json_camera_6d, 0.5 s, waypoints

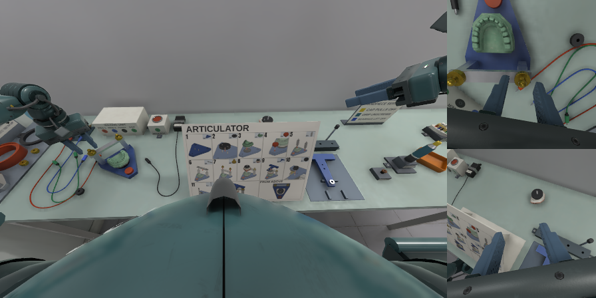R 339 -131 377, -46 2 89, 75 -52 41, 52. L -497 -5 541, 0 62 79, -80 47 -37, 36. Base. Head 0 52. Camera 543, 0 -62 -79
{"right": {"position": [0.339, -0.131, 0.377], "rotation": [-0.465, -0.856, -0.224, 0.754, -0.516, 0.406], "gripper": 0.052}, "left": {"position": [-0.497, -0.005, 0.541], "rotation": [0.599, 0.632, -0.492, -0.801, 0.470, -0.371], "gripper": 0.036}, "base": [0.000, 0.000, 0.000], "head": [0.001, 0.908]}

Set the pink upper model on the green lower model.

{"right": {"position": [0.285, -0.201, 0.485], "rotation": [-0.477, -0.846, -0.237, 0.738, -0.532, 0.414], "gripper": 0.073}, "left": {"position": [-0.456, -0.029, 0.512], "rotation": [0.822, 0.434, -0.369, -0.561, 0.732, -0.388], "gripper": 0.036}, "base": [0.000, 0.000, 0.000], "head": [0.001, 0.908]}
